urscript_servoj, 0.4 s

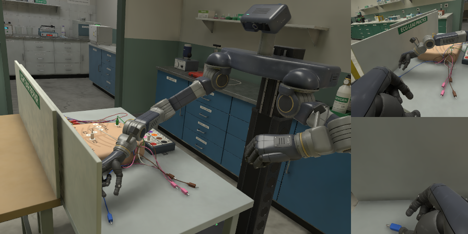R joints 10 59 -63 51 45 -35 65, 712 36 70, 14 68 -72, 98 -22 -1, 11, tips 15 28 124, 15 65 125, 6 44 75, -10 40 66, -21 39 59. L joints 83 78 -67 84 128 -88 -28, 416 324 259, -18 -50 -85, -75 63 -21, 11, tips 15 -28 125, 15 -65 126, 7 -43 74, -10 -41 66, -21 -39 60. Torso joints 543. Base. Camera 1004 720 590, -57 -75 -33, -81 57 10
servoj([0.1773, 1.0375, -1.1012, 0.8975, 0.7838, -0.6090, 1.1373]) # right
rq_move(225) # right
set_thumb([0.015, 0.028, 0.124]) # right
set_index([0.015, 0.065, 0.125]) # right
set_middle([0.006, 0.044, 0.075]) # right
set_ring([-0.010, 0.040, 0.066]) # right
set_little([-0.021, 0.039, 0.059]) # right
servoj([1.4550, 1.3667, -1.1749, 1.4622, 2.2320, -1.5399, -0.4900]) # left
rq_move(226) # left
set_thumb([0.015, -0.028, 0.125]) # left
set_index([0.015, -0.065, 0.126]) # left
set_middle([0.007, -0.043, 0.074]) # left
set_ring([-0.010, -0.041, 0.066]) # left
set_little([-0.021, -0.039, 0.060]) # left
set_torso([0.543])
set_base([0.000, 0.000, 0.0000])

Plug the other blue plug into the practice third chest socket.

servoj([0.1003, 1.0127, -1.0867, 0.7704, 0.7716, -0.5005, 1.1263]) # right
rq_move(224) # right
set_little([-0.022, 0.039, 0.059]) # right
servoj([1.4551, 1.3664, -1.1751, 1.4631, 2.2322, -1.5395, -0.4893]) # left
rq_move(225) # left
set_thumb([0.015, -0.029, 0.125]) # left
set_little([-0.022, -0.039, 0.060]) # left
